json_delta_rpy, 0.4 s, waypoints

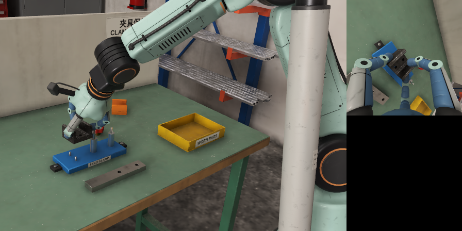R 446 328 110, 58 5 -81, 47 -83 29, 44, tips 0 -36 146, 14 8 141, -30 22 147. Base. Camera -306 719 536, 66 -63 -42, -65 -75 11

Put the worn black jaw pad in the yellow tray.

{"arm": {"position": {"x": -3.6, "y": -53.8, "z": 59.5}, "rotation": {"roll": -0.2, "pitch": 0.9, "yaw": 4.4}, "grip": 0.26, "thumb": {"thumb_x": 0.0, "thumb_y": 9.4, "thumb_z": -1.9}, "index": {"index_x": 8.3, "index_y": 4.3, "index_z": 3.7}, "middle": {"middle_x": 6.7, "middle_y": -14.9, "middle_z": -2.9}}, "base": {"forward": 0.0, "left": 0.1, "turn_left": 0.0}}
